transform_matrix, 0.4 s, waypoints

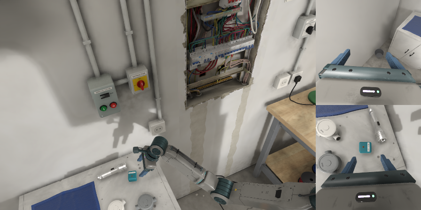R 813 -271 99, 49 17 -85, 52 -85 12, 74. L 504 707 521, 76 12 -64, -6 -97 -25, 110. Camera 414 234 1103, 33 -65 -68, -92 -38 -9
right matrix: 0.701 0.518 0.490 0.813 0.503 -0.846 0.175 -0.271 0.505 0.124 -0.854 0.099; gripper: 0.074
left matrix: 0.649 -0.063 0.758 0.504 -0.230 -0.966 0.116 0.707 0.725 -0.250 -0.642 0.521; gripper: 0.110

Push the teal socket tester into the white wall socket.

right matrix: 0.778 0.505 0.373 0.832 0.457 -0.863 0.214 -0.251 0.430 0.004 -0.903 0.085
left matrix: 0.648 -0.063 0.759 0.504 -0.230 -0.966 0.117 0.707 0.726 -0.251 -0.641 0.521
